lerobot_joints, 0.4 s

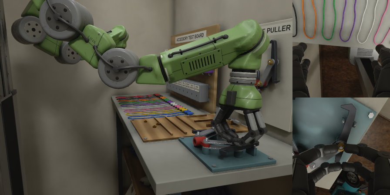R joints 23 25 11 73 119 145 167, 527 -395 42, -7 -2 -100, 36 -93 0, 8, tips 19 -12 131, 18 12 131, -18 7 129, -18 -8 129. L joints 27 -34 82 66 65 -154 128, 393 355 119, 0 0 -100, 0 -100 0, 126, tips 18 74 147, 18 -74 147, -18 -74 147, -18 74 147. Torso joints 780. Base. Camera 153 -828 259, 30 94 -18, 95 -31 -1
{"right_j1.pos": 22.6, "right_j2.pos": 25.2, "right_j3.pos": 10.6, "right_j4.pos": 72.7, "right_j5.pos": 119.4, "right_j6.pos": 145.1, "right_j7.pos": 167.3, "right_grip.pos": 6, "right_thumb_x.pos": 18.9, "right_thumb_y.pos": -11.9, "right_thumb_z.pos": 130.6, "right_index_x.pos": 18.4, "right_index_y.pos": 12.1, "right_index_z.pos": 131.0, "right_middle_x.pos": -18.4, "right_middle_y.pos": 7.2, "right_middle_z.pos": 128.7, "right_ring_x.pos": -18.4, "right_ring_y.pos": -7.7, "right_ring_z.pos": 128.7, "left_j1.pos": 26.8, "left_j2.pos": -33.7, "left_j3.pos": 82.5, "left_j4.pos": 66.2, "left_j5.pos": 64.9, "left_j6.pos": -153.7, "left_j7.pos": 128.1, "left_grip.pos": 100, "left_thumb_x.pos": 18.4, "left_thumb_y.pos": 74.0, "left_thumb_z.pos": 146.6, "left_index_x.pos": 18.4, "left_index_y.pos": -74.1, "left_index_z.pos": 146.5, "left_middle_x.pos": -18.4, "left_middle_y.pos": -74.1, "left_middle_z.pos": 146.5, "left_ring_x.pos": -18.4, "left_ring_y.pos": 74.1, "left_ring_z.pos": 146.5, "t1.pos": 780.3, "forward.pos": 0.0, "left.pos": 0.0, "turn_left.pos": 0.0}

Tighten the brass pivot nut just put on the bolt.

{"right_j1.pos": 22.6, "right_j2.pos": 24.9, "right_j3.pos": 10.9, "right_j4.pos": 72.6, "right_j5.pos": 119.7, "right_j6.pos": 144.6, "right_j7.pos": 164.3, "right_grip.pos": 3, "right_thumb_x.pos": 18.9, "right_thumb_y.pos": -10.7, "right_thumb_z.pos": 130.5, "right_index_x.pos": 18.4, "right_index_y.pos": 10.3, "right_index_z.pos": 130.9, "right_middle_x.pos": -18.4, "right_middle_y.pos": 8.1, "right_middle_z.pos": 128.7, "right_ring_x.pos": -18.4, "right_ring_y.pos": -8.6, "right_ring_z.pos": 128.6, "left_j1.pos": 26.8, "left_j2.pos": -33.7, "left_j3.pos": 82.5, "left_j4.pos": 66.1, "left_j5.pos": 64.9, "left_j6.pos": -153.7, "left_j7.pos": 128.1, "left_grip.pos": 100, "left_thumb_x.pos": 18.4, "left_thumb_y.pos": 74.0, "left_thumb_z.pos": 146.6, "left_index_x.pos": 18.4, "left_index_y.pos": -74.1, "left_index_z.pos": 146.5, "left_middle_x.pos": -18.4, "left_middle_y.pos": -74.1, "left_middle_z.pos": 146.5, "left_ring_x.pos": -18.4, "left_ring_y.pos": 74.1, "left_ring_z.pos": 146.5, "t1.pos": 780.2, "forward.pos": 0.0, "left.pos": 0.0, "turn_left.pos": 0.0}
